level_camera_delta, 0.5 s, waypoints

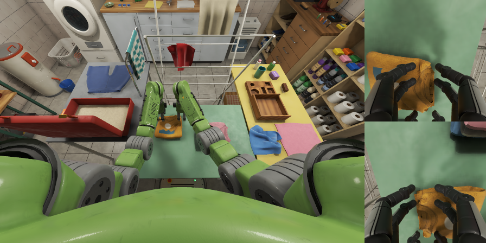R -4 737 435, 0 100 -6, 0 -6 -100, 39, tips 19 -27 147, 18 27 147, -18 27 147, -18 -27 147. L -146 737 433, -1 100 -6, 1 6 100, 38, tips 18 27 147, 18 -27 147, -18 -27 147, -18 27 147. Base. Head 0 62. Camera 1603, 0 88 47, 100 0 0

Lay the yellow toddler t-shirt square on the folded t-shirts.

R498521495498500500501t500500500i500500500m500500500r500500500 L505521495501500500499t500500500i500500500m500500500r500500500 B499500500
